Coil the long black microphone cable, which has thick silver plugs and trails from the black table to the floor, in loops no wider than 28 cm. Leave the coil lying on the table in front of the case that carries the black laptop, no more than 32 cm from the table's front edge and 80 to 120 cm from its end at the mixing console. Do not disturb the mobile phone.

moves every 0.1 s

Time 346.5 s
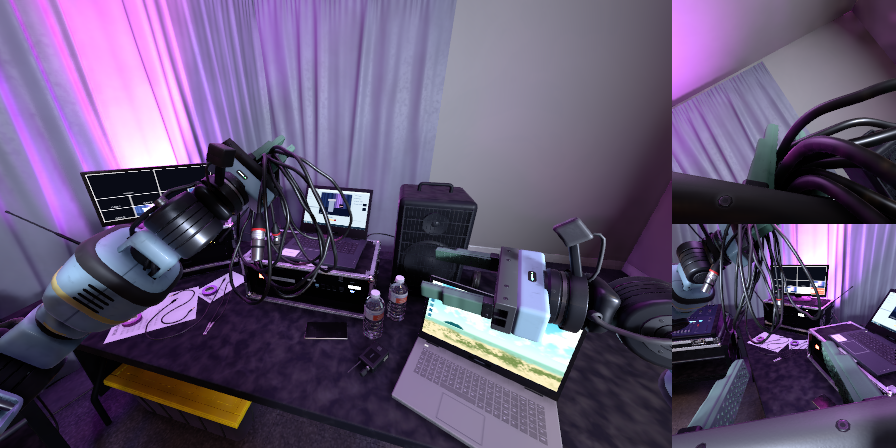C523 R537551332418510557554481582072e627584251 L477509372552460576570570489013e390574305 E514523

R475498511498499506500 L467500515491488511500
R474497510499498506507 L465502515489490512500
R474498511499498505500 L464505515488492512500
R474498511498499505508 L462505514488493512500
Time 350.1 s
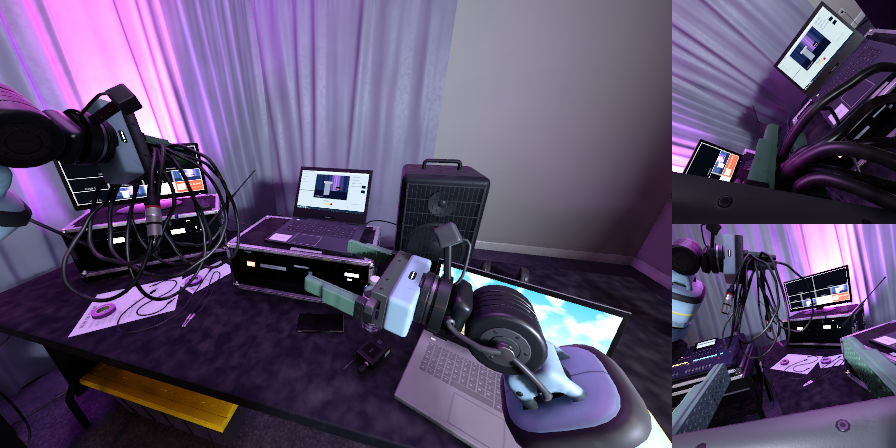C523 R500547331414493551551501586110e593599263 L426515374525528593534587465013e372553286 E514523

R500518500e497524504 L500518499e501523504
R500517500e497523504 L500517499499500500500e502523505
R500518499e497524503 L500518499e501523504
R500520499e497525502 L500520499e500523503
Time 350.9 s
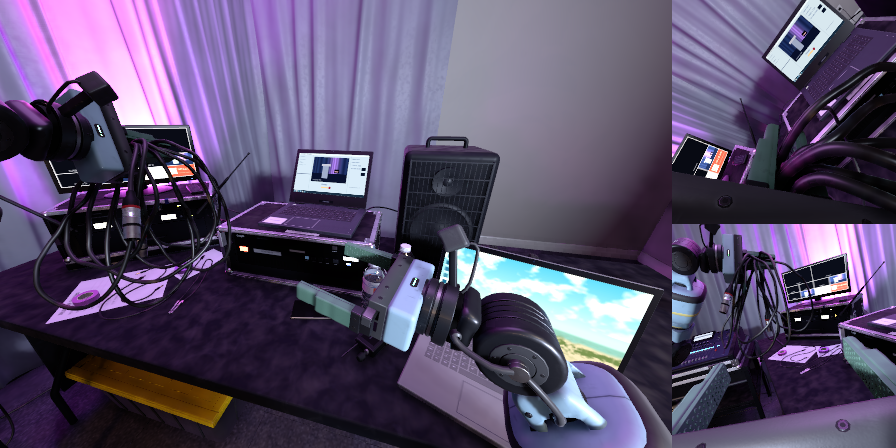C523 R499545325414493551551501586110e589601259 L424513368525527593534587465013e371554283 E514523

R500518499501501500500e498522502 L500518499e500521502
R500519500e497523502 L500519499e500523502
R500520500500500500500e497523502 L500520500e501523503
R500520500e497523501 L500521500e500523502
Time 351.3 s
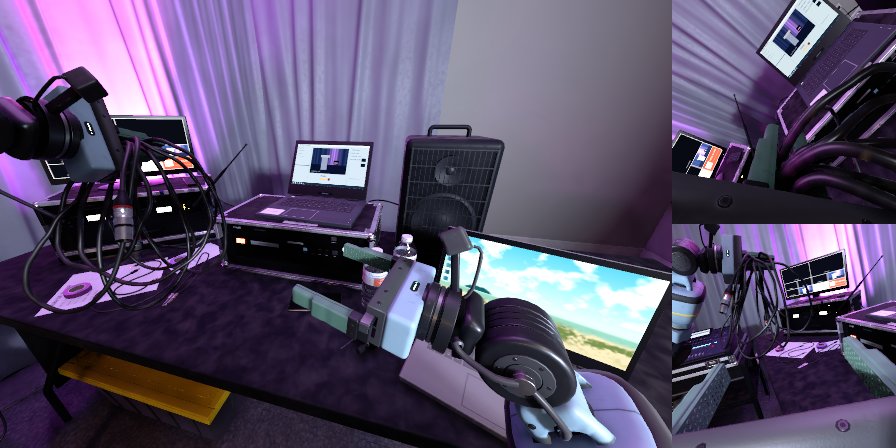C523 R498545322414493551551501586110e587602257 L424512366525527593535587466013e370554281 E514523

R501519500e497523501 L500519500e500522502
R500519500e497522502 L500518499e500521502
R500520500e497523502 L500519499e500522502
R500520500e497524502 L500520500499500500500e500522502
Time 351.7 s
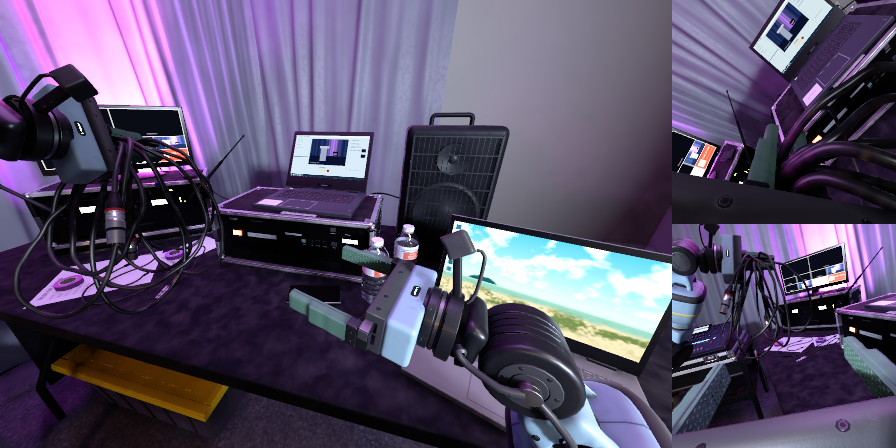C523 R497544320414493551551501586110e585603256 L423512363525527593535587466013e370554280 E514523

R500519500e497524503 L500519500e500522503
R500516499e496523505 L500516499e502523506
R500512499501500500500e496520506 L500511498e504521508
R500508499e496513504 L500507499500500500500e503514505
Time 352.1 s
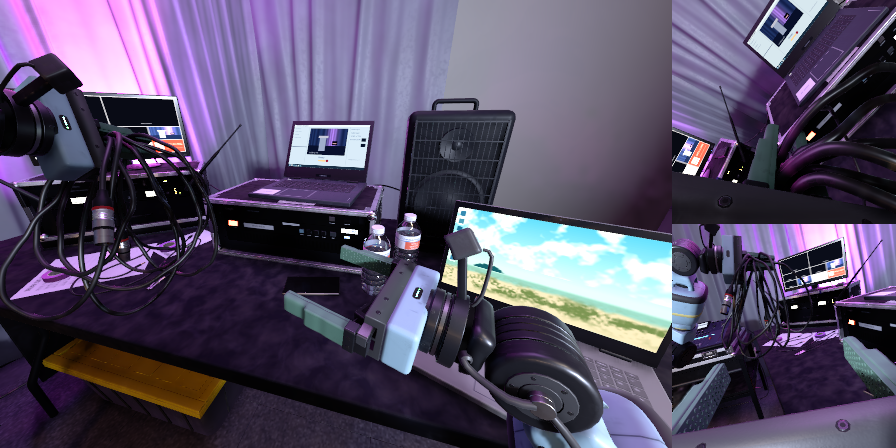C523 R497542317414493551551500586110e583603255 L422509360525527593535587466013e370554279 E514523

Re497506501 L499503499e501507502
hold
hold
hold
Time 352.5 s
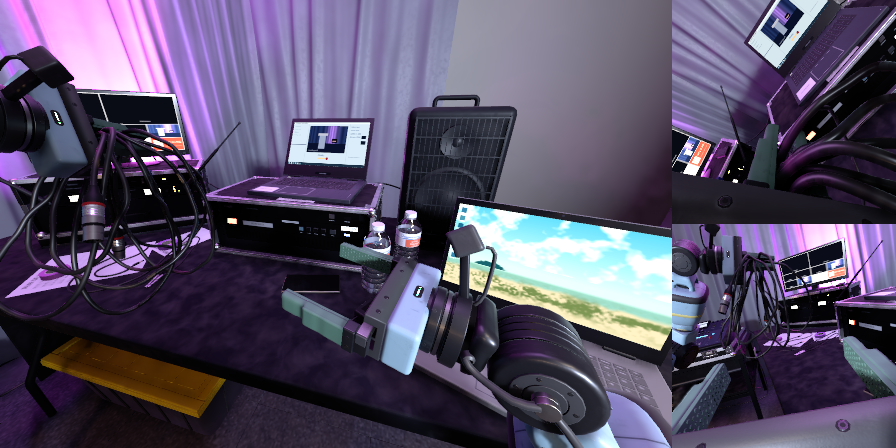C523 R496541317414493551551500586110e582603255 L422509359525526593535588467013e370555279 E514523

L501501500
hold
hold
E508502
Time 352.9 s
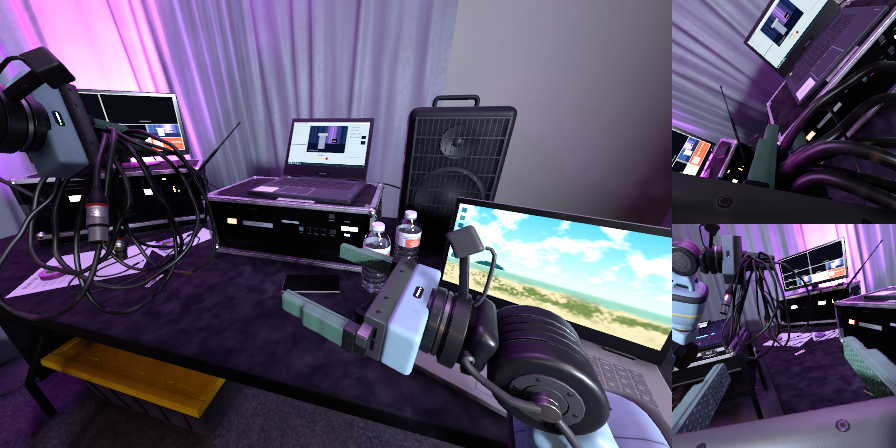C523 R496542317414493551551500586110e582604255 L422509359524526593535588467013e370555279 E514523

E531509
E558516
E575521
E569519
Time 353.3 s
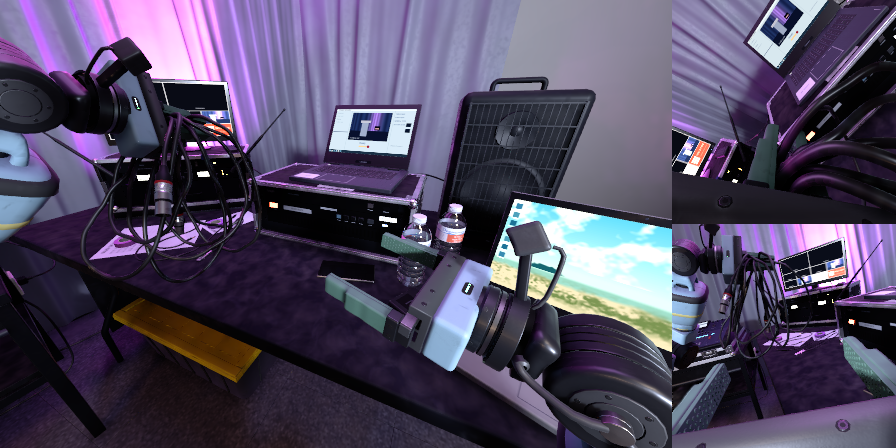C526 R513541316426493567567500574110e585602239 L449508373542526587528587460013e382554304 E526526

hold
hold
hold
hold
